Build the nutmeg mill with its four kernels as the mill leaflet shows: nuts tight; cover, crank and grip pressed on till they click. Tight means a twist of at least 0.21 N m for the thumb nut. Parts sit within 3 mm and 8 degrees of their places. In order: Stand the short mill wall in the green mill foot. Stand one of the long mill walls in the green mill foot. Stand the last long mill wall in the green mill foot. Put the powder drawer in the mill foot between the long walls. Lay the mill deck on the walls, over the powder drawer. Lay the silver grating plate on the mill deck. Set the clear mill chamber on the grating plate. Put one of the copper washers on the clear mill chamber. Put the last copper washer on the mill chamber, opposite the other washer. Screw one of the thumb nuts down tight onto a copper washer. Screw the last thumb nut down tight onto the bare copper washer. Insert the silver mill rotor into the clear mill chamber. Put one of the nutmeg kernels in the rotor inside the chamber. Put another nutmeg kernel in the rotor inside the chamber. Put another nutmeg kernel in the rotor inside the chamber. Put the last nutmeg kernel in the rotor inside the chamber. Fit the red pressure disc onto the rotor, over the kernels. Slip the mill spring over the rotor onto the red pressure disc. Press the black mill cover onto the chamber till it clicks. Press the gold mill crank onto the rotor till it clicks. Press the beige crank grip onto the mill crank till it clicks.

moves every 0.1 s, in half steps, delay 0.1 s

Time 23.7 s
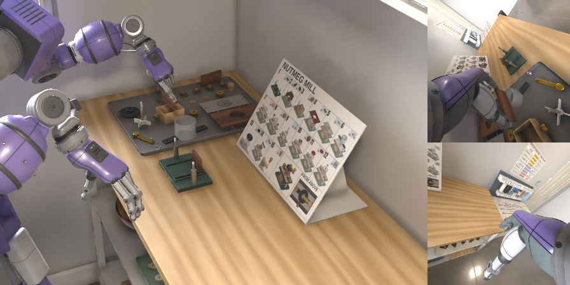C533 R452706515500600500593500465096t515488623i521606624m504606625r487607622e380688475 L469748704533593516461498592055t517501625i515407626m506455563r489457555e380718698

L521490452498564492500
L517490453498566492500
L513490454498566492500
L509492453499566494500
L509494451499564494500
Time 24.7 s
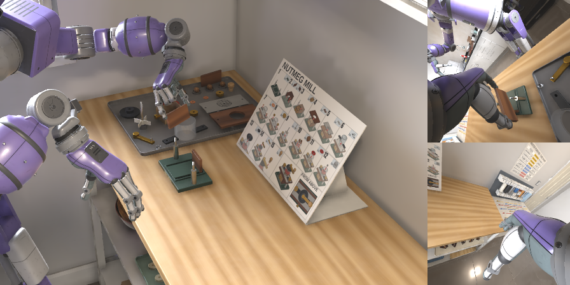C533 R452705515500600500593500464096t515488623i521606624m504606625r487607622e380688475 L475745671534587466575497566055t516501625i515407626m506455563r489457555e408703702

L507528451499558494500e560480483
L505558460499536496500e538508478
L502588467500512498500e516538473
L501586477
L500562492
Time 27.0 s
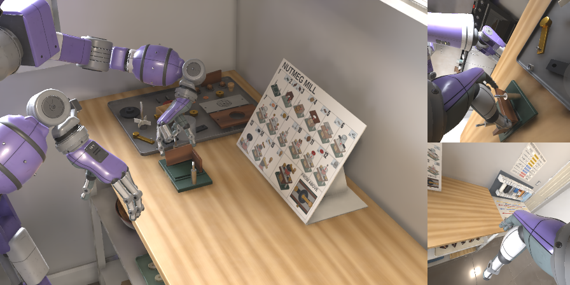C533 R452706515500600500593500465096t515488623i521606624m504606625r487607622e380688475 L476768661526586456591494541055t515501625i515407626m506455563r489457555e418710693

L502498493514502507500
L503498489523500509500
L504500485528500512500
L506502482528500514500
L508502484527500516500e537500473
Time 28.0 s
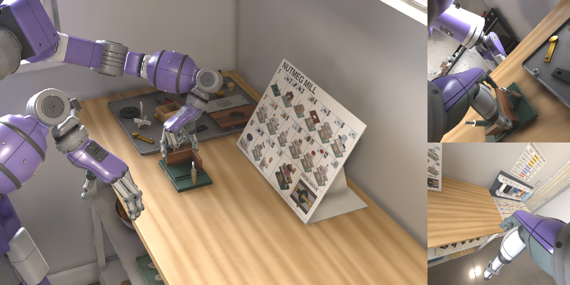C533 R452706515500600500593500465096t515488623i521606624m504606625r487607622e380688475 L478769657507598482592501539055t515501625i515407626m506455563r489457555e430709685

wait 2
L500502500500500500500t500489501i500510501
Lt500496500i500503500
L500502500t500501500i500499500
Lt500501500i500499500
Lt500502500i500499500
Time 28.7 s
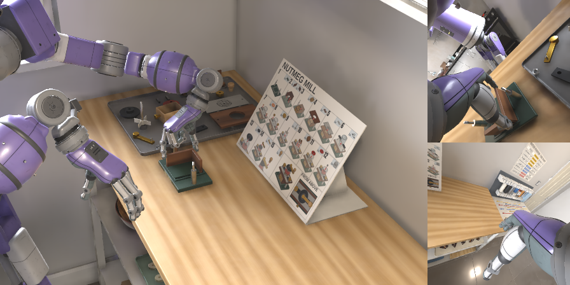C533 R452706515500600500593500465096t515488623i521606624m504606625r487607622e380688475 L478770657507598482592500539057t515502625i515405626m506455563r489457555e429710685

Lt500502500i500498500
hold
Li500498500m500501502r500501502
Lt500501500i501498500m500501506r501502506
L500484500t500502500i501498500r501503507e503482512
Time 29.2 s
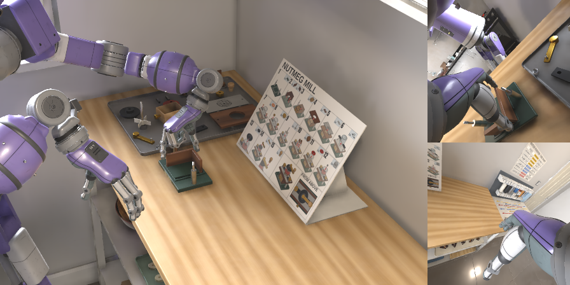C533 R452706515500600500593500464096t515488623i521606624m504606625r487607622e380688475 L478770657507598482592500539061t515505625i515402626m506456565r490458558e429710685

L500456500i500498500m500500506r500502506e503464522
L500432502m500500506r500501504e502458524
L500420500r500500503e502452524
L500424500m500500503e503458522
L500438500e501468514
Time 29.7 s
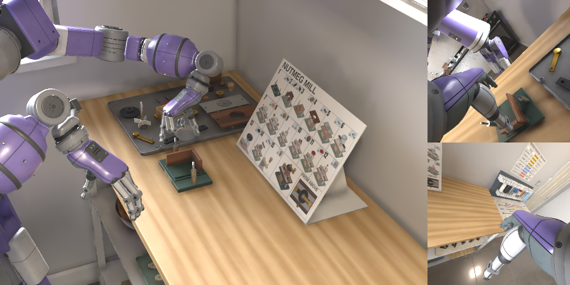C533 R452706515500600500593500464096t515488623i521606624m504606625r487607622e380688475 L478752657508598482592500539064t515507625i515400625m506456574r490460565e430698691

L498460500e502476510
L500478500e501488504
hold
hold
hold
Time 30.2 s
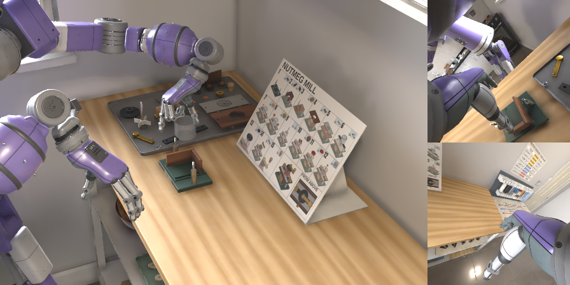C533 R452706515500600500593500465096t515488623i521606624m504606625r487607622e380688475 L478747657507598482592500539064t515507625i515400625m506456574r490460566e430696692

B500502500
B499506500
B498512500
L501502504 B497519500
B497525499
B496529499
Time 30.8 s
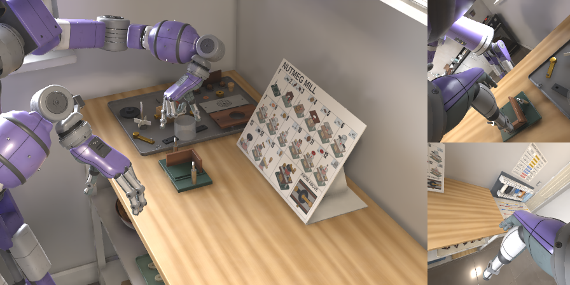C533 R454706522500600500593500464096t515488623i521606624m504606625r487607622e382688482 L480747665507598482592500539064t515507625i515400625m506456574r490460566e432696700

B495532499
B495534500
B496534500
B496534499
B496532499
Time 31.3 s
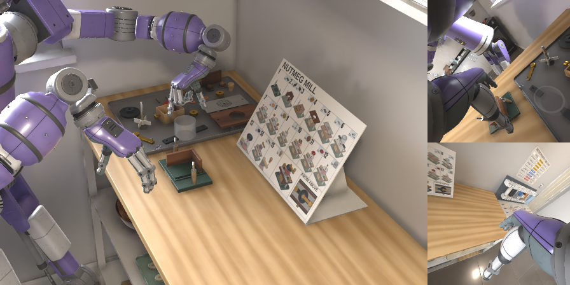C533 R458706540500600500593500464096t515488623i521606624m504606625r487607622e386688500 L484747682507598482592500539064t515507625i515400625m506456574r490460566e437696717

B496529499
B496524500
B497518500
B498512500
B499506500
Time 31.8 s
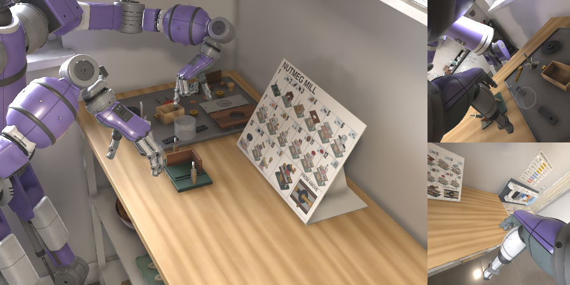C533 R461706552500600500593500464096t515488623i521606624m504606625r487607622e388688512 L487747694507598481592501539064t515507625i515400625m506456574r490460566e439696729

hold
hold
hold
hold
hold
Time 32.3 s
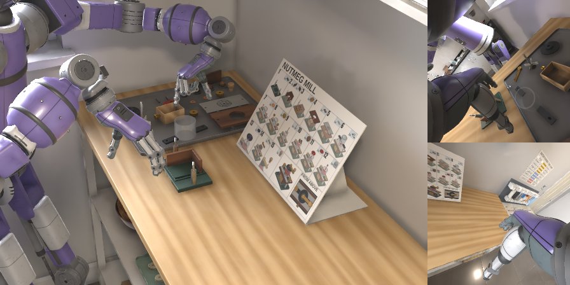C533 R461706552500600500593500464096t515488623i521606624m504606625r487607622e388688512 L487747694507598482592500539064t515507625i515400625m506456574r490460566e439696729

L509500520500484500500t500503499i500497499
L521502542500468500500
L530504563500454500500
L535504576500444500500
L534504580500438500500
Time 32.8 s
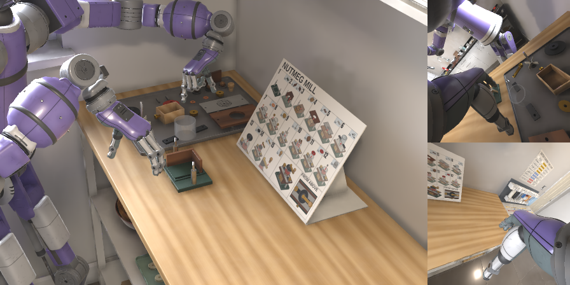C533 R461706552500600500593500464096t515488623i521606624m504606625r487607622e388688512 L493748707512598485575501566067t515509624i515398625m506456574r490460566e437693732

L533506583500436498500
L530506581501436498500
L529506577502436500500
L527506578502434500500
L523508577500436500500
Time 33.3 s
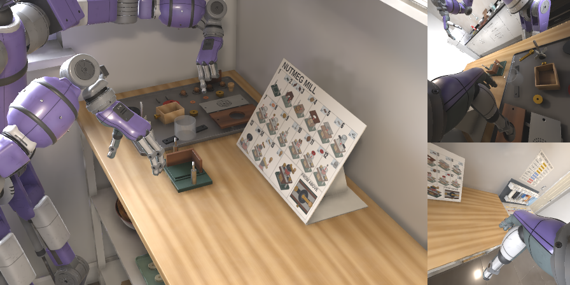C533 R461706552500600500593500464096t515488623i521606624m504606625r487607622e388688512 L501750729519598495524500597067t515510624i515398625m506456574r490460566e433690736

L520508575500436498500
L518510574501436498500
L516512572502434500500e478476520
L513510569502436500500
L509510564502436500500
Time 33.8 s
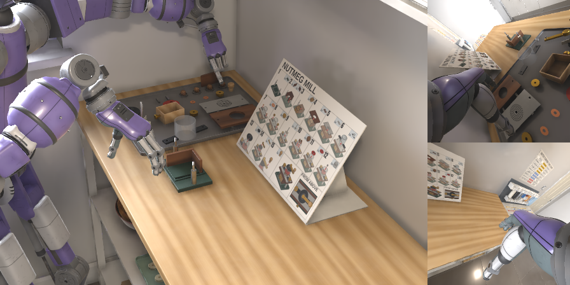C533 R461706552500600500593500464096t515488623i521606624m504606625r487607622e389689512 L505752749518598507464500593067t515510624i515398625m506456574r490460566e428686740

L507510554500438498500
L505510544500440498500
L505508536502444500500e501438506
L502510534502448501500e499458504
Re498496500 L500508533500450500500e491476504
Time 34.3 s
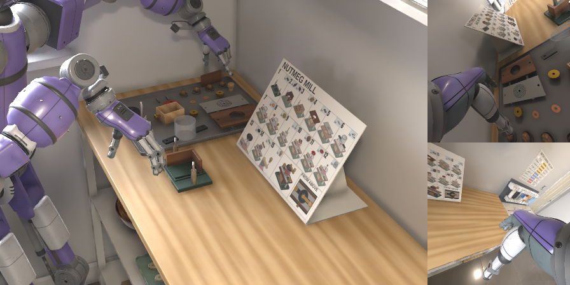C533 R461705552500600500593500464096t515488623i521606624m504606625r487607622e388688513 L507754762512598516420500561067t515510624i515398625m506456574r490460566e425672743

L498510533500450500500e491482506
L499508539500442500500e493482506
L497510540502440500500e494484501
L496510536502442500500e500490500
L497508532500448500500
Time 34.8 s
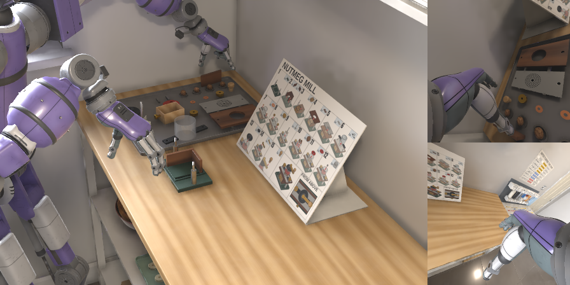C533 R461706552500600500593500464096t515488623i521606624m504606625r487607622e388688512 L505757772502598521401500513067t515510624i515398625m506456574r490460566e424669743

L497508530500452500500
L495508530500454500500
Re500500502 L496508528500454500500e529484483
L496508528500454500500e532492480
Re502504500 L493510531500450500500e529498483
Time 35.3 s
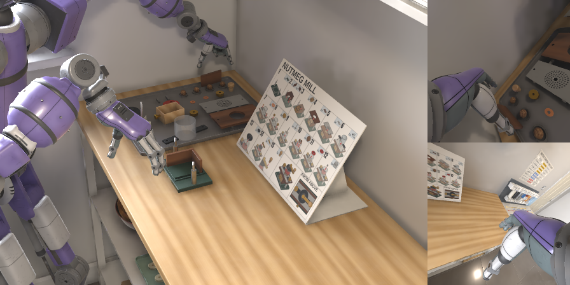C533 R461706552500600500593500464096t515488623i521606624m504606625r487607622e389688512 L504759780493598519404499471067t515510624i515398625m506456574r490460566e430666740

L493510529502452500500e521508487
L495502524501462498500e512506491
L496504515500476500500
L498502507500490500500
hold
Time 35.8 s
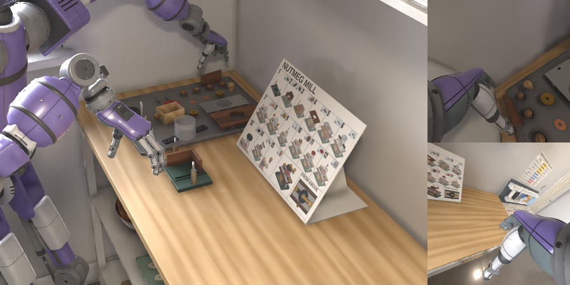C533 R461706552500600500593500464096t515488623i521606624m504606625r487607622e388688512 L502761785488598517417500445067t515510624i515398625m506456574r490460566e434668738

hold
hold
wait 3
L495520505
L490538511
L491538513
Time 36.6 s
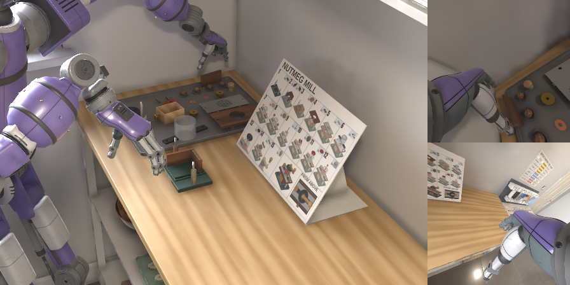C533 R461706552500600500593500464096t515488623i521606624m504606625r487607622e388688512 L502763785488598517417500445067t515510624i515398625m506456574r490460566e435671737

L497530505t500495501i500502501
L500526500t500489501i500508501
L500524500t500491501i500508501
Lt500495501i500503501m500500499
L500504502t500491501i500507501m500500497r500500498
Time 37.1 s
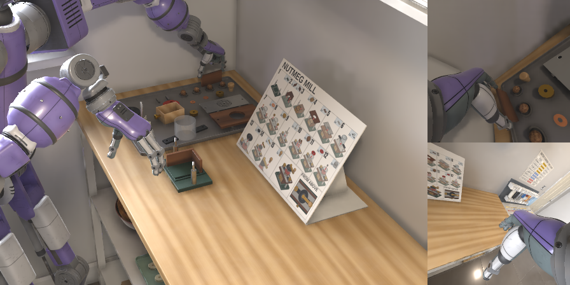C533 R461706552500600500593500464096t515488623i521606624m504606625r487607622e388688512 L501771786488598517417500445056t515501625i515405626m506456574r490460566e438675735

Lt501486501i501514502r500500497
Lt500487501m500500497r500500497
Lm500500497r500500497
Lm500500497r500500497
Lm500500497
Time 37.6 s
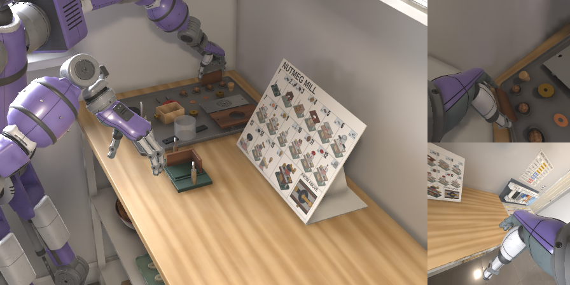C533 R461706552500600500593500464096t515488623i521606624m504606625r487607622e388688512 L501771786489598517417500445054t515500625i515406627m506456569r490460561e439675734

Lt501487501m500500497r500499497
hold
Lm500500497r500499497
hold
hold
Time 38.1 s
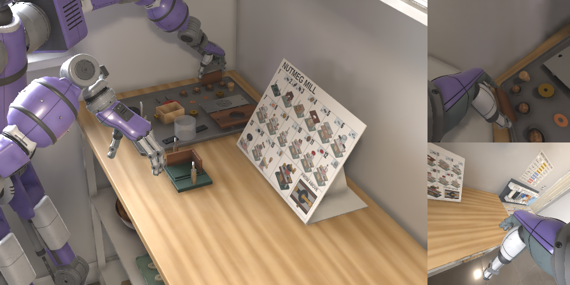C533 R461706552500600500593500464096t515488623i521606624m504606625r487607622e388688512 L501771787489598517417500445054t515500625i515406627m506456565r490459558e439675734

L500488500m500499498r500499499
L500474500
L500464500
L498462500
L500476498
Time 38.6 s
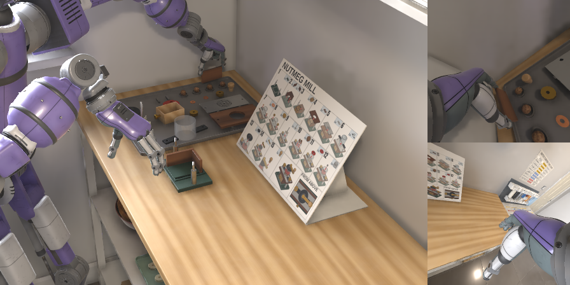C533 R461706552500600500593500464096t515488623i521606624m504606625r487607622e388688512 L501765787489598517417500445055t515500625i515406627m506455563r490458556e433671738

hold
hold
hold
L506492474500516500500e499480502
L511486446498534500500e500460500
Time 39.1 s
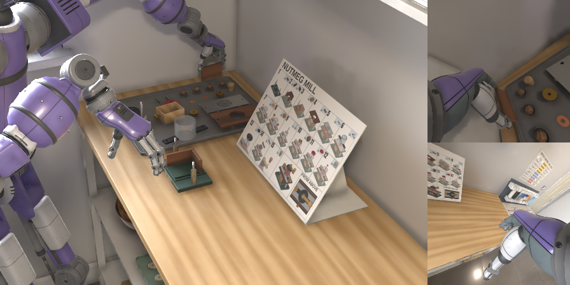C533 R461706552500600500593500464096t515488623i521606624m504606625r487607622e388688512 L501763786488598517416500446054t515500625i515406627m506455563r490458556e432669739

L514480421495548503500
L511480409495556505500
L511478409495558503500
L509480411493556504500
L510484407493560504500
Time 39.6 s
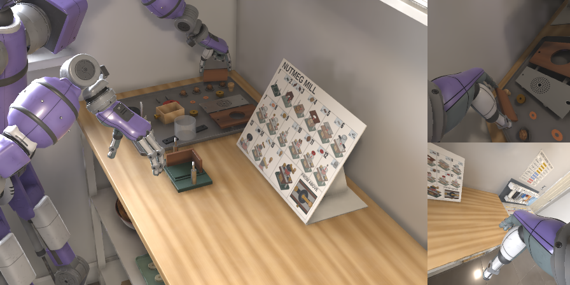C533 R461706552500600500593500464096t515488623i521606624m504606625r487607622e389689512 L505758764495598518400496491054t515500625i515406627m506455563r490458556e428661741

L511482401493564504500
L508482399491566504500
L508480399491568504500
L505482404493566504500
L502484407493566504500
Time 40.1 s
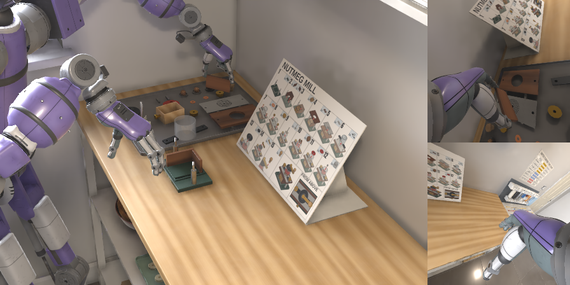C533 R461706552500600500593500464096t515488623i521606624m504606625r487607622e389689512 L507753741500599514410494543054t515500625i515406627m506455563r490458556e423666743

L501484409491566504500
L501484411491568504500t502487501i500512501r500499500
L498486406495568503500
L492486401499566504500
L488484400501564506500
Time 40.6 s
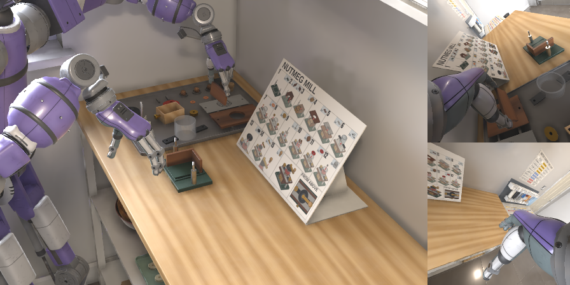C533 R461706552500600500593500464096t515488623i521606624m504606625r487607622e389689512 L507749713504600507458495591054t516500625i515406626m506455563r490457556e429680740

L486486400502564508500
L484488399504564507500
L481490404504562507500
L474492401504564507500
L470494400504566507500t499487500
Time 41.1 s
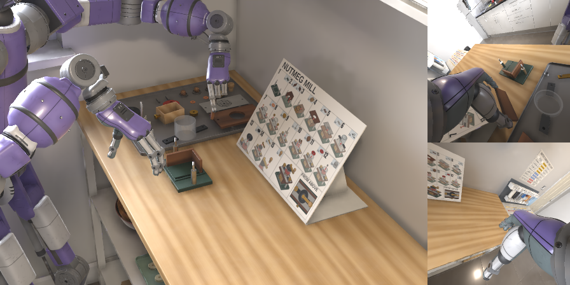C533 R461706552500600500593500464096t515488623i521606624m504606625r487607622e389689512 L502745686502600508517492598054t517500625i515406626m506455563r490457556e442694728

L466492393504566507500
L465492389503564505500
L462494388503564505500e550518418
L463496390504564507500e550512410
L467508399504562507500e546504411
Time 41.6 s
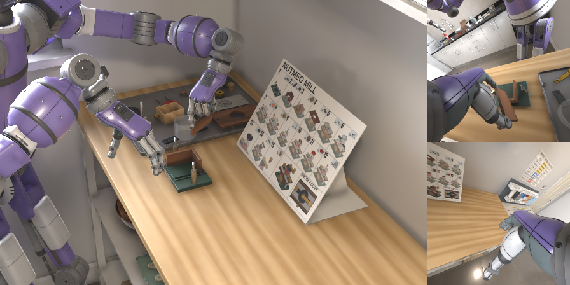C533 R461706552500600500593500464096t515488623i521606624m504606625r487607622e388688512 L493743657503599510572491569054t516500625i515406626m506455563r490457556e456700707

L470528413503560505500e540494418
L478554435503542503500e526494438
L485584456e508514455
L490586478
L496570491
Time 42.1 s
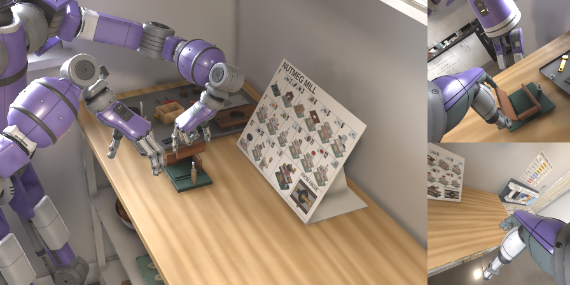C533 R461706552500600500593500464096t515488623i521606624m504606625r487607622e388688512 L487758638503599512592492538054t516500625i515406626m506455563r490457556e461703691

L500540500
hold
hold
L500500500
hold
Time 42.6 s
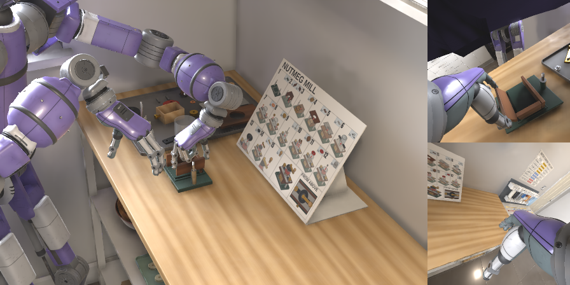C533 R461706552500600500593500464096t515488623i521606624m504606625r487607622e388688512 L486765638503599512592492539054t516500625i515406626m506455563r490457556e460705690

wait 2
L499504502500502502500
L499508502501504504500
L498508500501502504500
L500508500
L500508500
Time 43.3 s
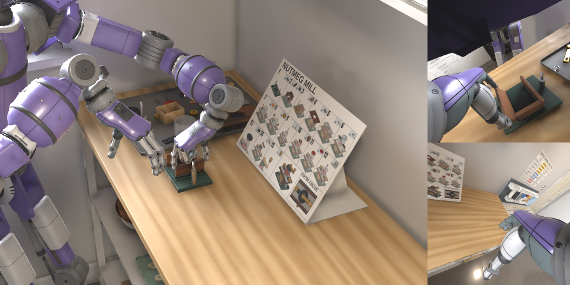C533 R461706552500600500593500464096t515488623i521606624m504606625r487607622e388688512 L486766638501599512593494537054t516500625i515406626m506455563r490457556e460705689

L500508500
L500506500
hold
L500502498
L500502498500498500500
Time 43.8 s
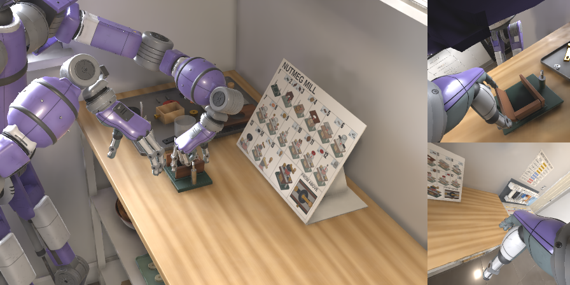C533 R461706552500600500593500464096t515488623i521606624m504606625r487607622e388688512 L486768638501599512593494537054t516500625i515406626m506455563r490457556e460706688

L498500500493498498500
L497500505486498493500
L495500512477500491500
L492500516472500488500
L492502518470500489500
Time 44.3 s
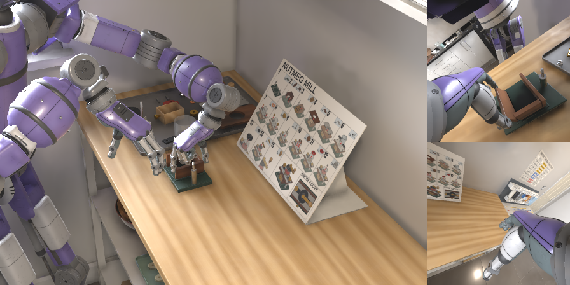C533 R461706552500600500593500464096t515488623i521606624m504606625r487607622e388688512 L486768639505600503592494539054t516500625i515406626m506455563r490457556e458707695

L492504518469502491500
L497506513477500499500
L504504507487500505500
L505502503493500506500
hold
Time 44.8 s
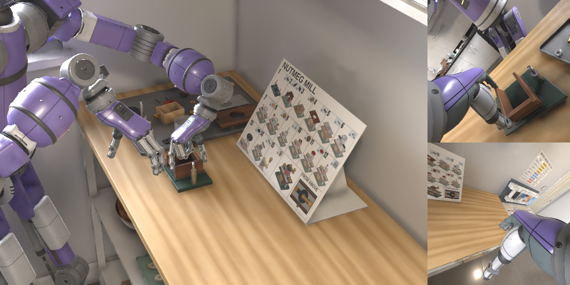C533 R461706552500600500593500464096t515488623i521606624m504606625r487607622e388688512 L485769642510598481592499540054t515500624i515406626m506455563r490457556e452708706

hold
L498502500t500490501i501508501
L500504500t500497500i500503500
Lt500501500i500499500
Lt500501500i500499500
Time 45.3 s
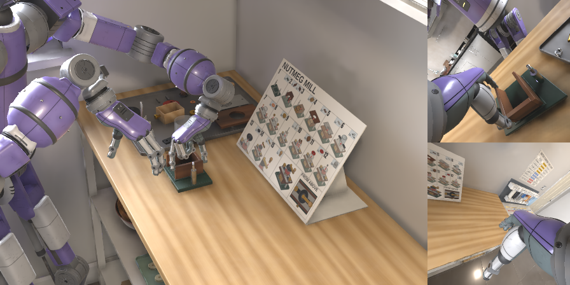C533 R461706552500600500593500464096t515488623i521606624m504606625r487607622e388688512 L485769642509598480592500540056t515501624i515405626m506455563r490457556e452708705

Lt500502500i500499500
Lt500502500i500498500
Lt500502500
Lt500504500i500498500m500501502r500501502
L500496502t500503500m500501506r500501505
L498476507500496500500m500500507r500501505
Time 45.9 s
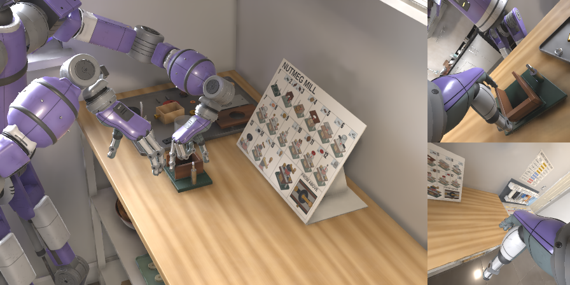C533 R461706552500600500593500464096t515488623i521606624m504606625r487607622e388688512 L485769642509598480592500540063t515507624i515401626m506456565r490458558e452708705

L496456515500486502500i500499500m500500506r500501505
L493460531501466504500m500500505r500501505e479472559
L492476541501452504500m500501504r500501504e466470572
L493490531500464502500r500501503
hold
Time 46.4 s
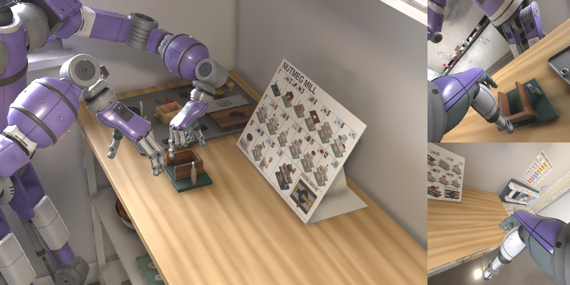C533 R461706552500600500593500464096t515488623i521606624m504606625r487607622e388689512 L484761649512598484578501562063t515507624i515401626m506457573r490459565e448703717

Lm500500501
hold
hold
hold
Le497510497
